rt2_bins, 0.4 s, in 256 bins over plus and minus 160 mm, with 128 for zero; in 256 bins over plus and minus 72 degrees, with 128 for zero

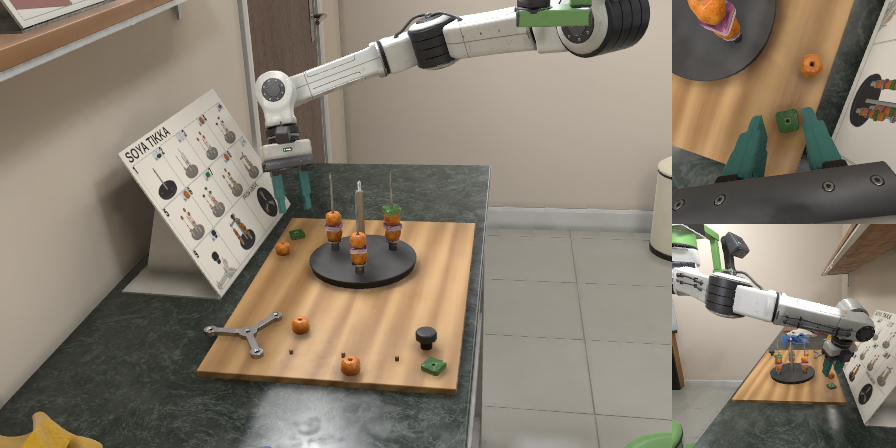R 875 -42 899, -18 35 -92, 89 46 0, 39. Base. Camera 475 1346 1494, 20 -89 -41, -98 -20 -6

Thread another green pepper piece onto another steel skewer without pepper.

0 128 129 98 128 128 128 149 128 128 128
